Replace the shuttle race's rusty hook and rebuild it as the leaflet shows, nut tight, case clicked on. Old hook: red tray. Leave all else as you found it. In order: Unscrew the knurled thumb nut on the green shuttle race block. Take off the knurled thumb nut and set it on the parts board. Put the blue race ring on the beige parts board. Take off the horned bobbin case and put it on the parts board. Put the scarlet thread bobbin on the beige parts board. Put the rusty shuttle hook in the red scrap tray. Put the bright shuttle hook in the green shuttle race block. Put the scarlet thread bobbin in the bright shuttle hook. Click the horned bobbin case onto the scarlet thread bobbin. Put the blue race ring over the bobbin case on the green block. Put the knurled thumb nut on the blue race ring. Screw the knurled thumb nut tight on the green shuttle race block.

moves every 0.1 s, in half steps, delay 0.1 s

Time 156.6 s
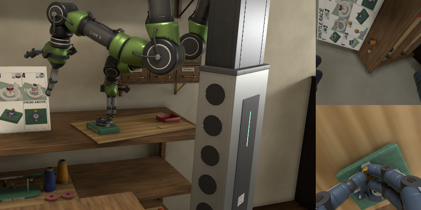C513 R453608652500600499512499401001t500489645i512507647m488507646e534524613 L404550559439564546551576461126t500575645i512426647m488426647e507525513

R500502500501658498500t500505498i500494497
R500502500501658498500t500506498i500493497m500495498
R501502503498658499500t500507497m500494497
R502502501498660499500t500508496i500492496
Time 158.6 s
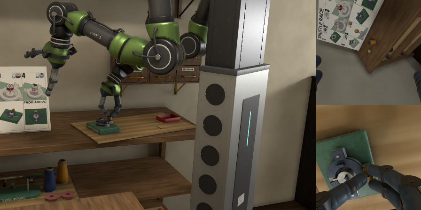C513 R453608653502600500593498538000t500490644i512507647m488507646e538525618 L404550559439564546551577461126t500575645i512426647m488426647e507525513

R500502500502596505500
R500502500502560505500
hold
hold
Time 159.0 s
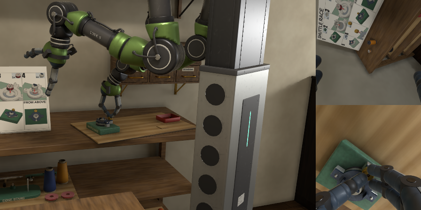C513 R453608653501600500598499480000t500490644i512507647m488507646e544526613 L404550559439564546551577461126t500575645i512426647m488426647e507525513

hold
R500502500500500500500
hold
hold
R500500500t500509496m500492496
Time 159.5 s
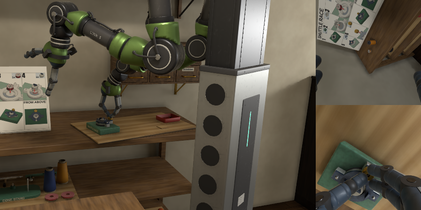C513 R453608653500600500597499476000t500490644i512507647m488507646e544526613 L404550559439564546551576461126t500575645i512426647m488426647e507525513

R500500500502494501500t500506498i500494497m500496498
R500498500502466501500t500499501i500502499m500502500
R500498500500434500500t500495502i500507500m500507501
R502496501500404500500t500493502i500507500m500508501
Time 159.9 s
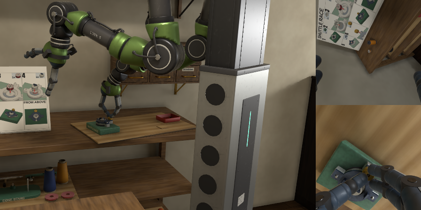C513 R453608653501600500599499485000t500490644i512508646m488508646e544526613 L404550559439564546551576461126t500575645i512426647m488426647e507526513

R501498498499380502500t500493502
R500498500499364502500t500493502m500503500
R498498499497354503500t500495501
R496498500497352501500
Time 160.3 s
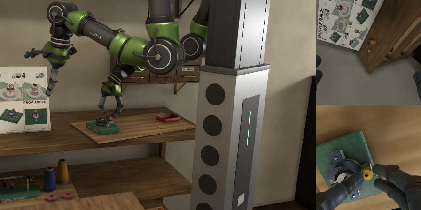C513 R453608653501600501587498549014t500483646i512514647m488515647e539525617 L404550559439564546551577461126t500575645i512426647m488426647e507525513

R498496499497350501500t500499500
R498496499497350501500t500502500
R501496498498350499500
R501496498498352499500
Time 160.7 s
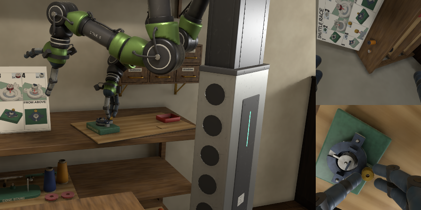C513 R453608653500600501522499598015t500482646i512514647m488515647e527521626 L404550559439564546551576461126t500575645i512426647m488426647e507525513

R501496498499352497500
R501496498499350497500t500501500
R501496498499350497500
R501496498499350497500
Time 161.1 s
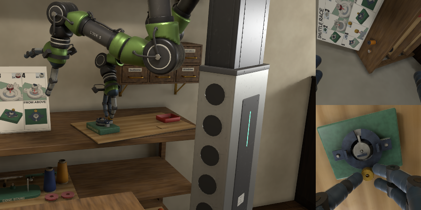C513 R452608653499600501442499581014t500484646i512515647m488515647e513513631 L404550559439564546551576461126t500575645i512426647m488426647e507525513

R503496499501350498500
R503496499501350498500t500501499
R503498499503350499500
R503498499503350499500
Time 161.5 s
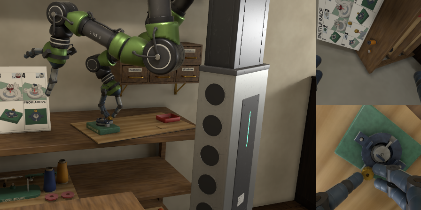C513 R452608653499600499401499511013t500484646i512515647m488515647e506510628 L404550559439564546551576461126t500575645i512426647m488426647e507525513

R503498497503350499500
R503498499503350499500
R503498499502350501500
R503498499502350501500
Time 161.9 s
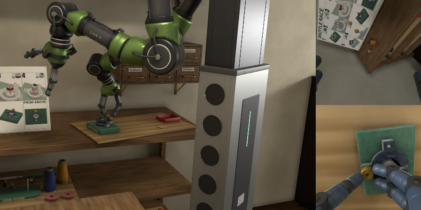C513 R452607653500600499426499433013t500485645i512515647m488515647e514516620 L404550559439564546551576461126t500575645i512426647m488426647e507525513

R503498499502350501500
R503498499502350501500
R503498499501350503500
R502500501500354504500
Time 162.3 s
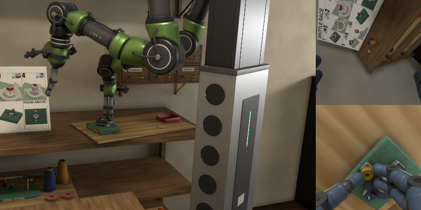C513 R453607652502600499501499400013t500485645i512515647m488515647e529523614 L404550559439564546551576461126t500575645i512426647m488426647e507525513

R502500501502366505500
R501502503502376505500
R499500502502404505500t500499501
R498500504502440505500
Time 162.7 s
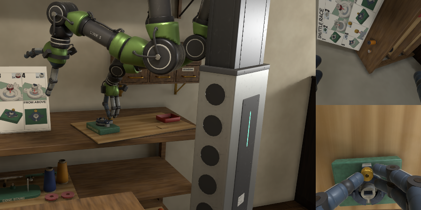C513 R453608652502600500569498428013t500485645i512515647m488515647e541526612 L404550559439564546551577461126t500575645i512426647m488426647e507525513

hold
hold
R501498498499498502500
hold
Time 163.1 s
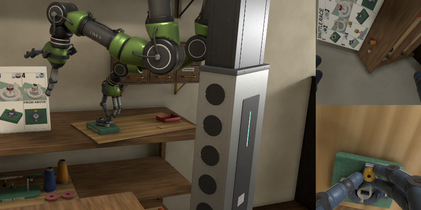C513 R453608653500600501581500442014t500484646i512515647m488515647e543526612 L404550559439564546551576461126t500575645i512426647m488426647e507525513

hold
R503500499498502499500t500505500i500496500m500496500
R503500497498504499500t500506500i500495500m500495500
R502500496498506499500t500504500i500495500m500495500
R503500497500506500500t500500499i500495500m500495500
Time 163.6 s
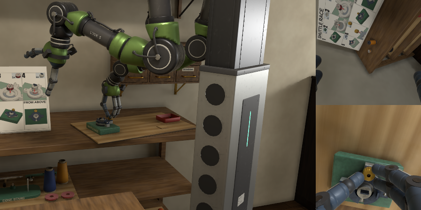C513 R452608653500600500581500441009t500486646i512512647m488513647e543526612 L404550559439564546551576461126t500575645i512426647m488426647e507525513

R503500497500506500500i500495500m500495500
R503500497500512500500i500494500m500495500
R503500499500540500500t500505498i500498499m500498499
R501500498500574500500t500509497i500497498m500497498
